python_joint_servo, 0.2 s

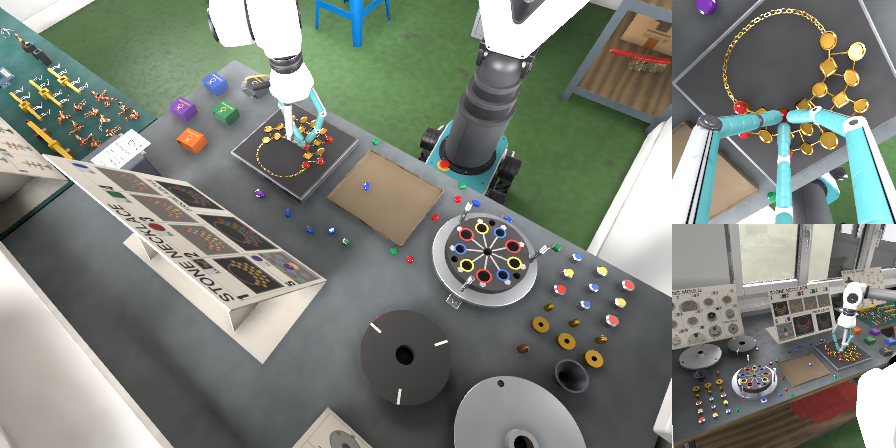R joints 112 73 -98 112 -87 90 23, 487 -319 49, 0 0 -100, -97 -26 0, 6, tips 0 -9 199, 9 5 199, -7 4 200. Torso joints 187. Base. Camera 898 60 668, -37 -29 -88, -51 86 -7
arm.servo_j([1.956, 1.275, -1.706, 1.950, -1.526, 1.576, 0.408])
arm.gripper.move(0.006)
arm.move_thumb(0.000, -0.009, 0.199)
arm.move_index(0.009, 0.005, 0.199)
arm.move_middle(-0.007, 0.004, 0.200)
torso.move(0.187)
base.move(0.000, 0.000, 0.000)

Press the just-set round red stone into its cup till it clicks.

arm.servo_j([1.947, 1.275, -1.710, 1.950, -1.534, 1.565, 0.408])
arm.gripper.move(0.000)
arm.move_thumb(0.000, -0.004, 0.199)
arm.move_index(0.005, 0.003, 0.199)
arm.move_middle(-0.004, 0.002, 0.200)
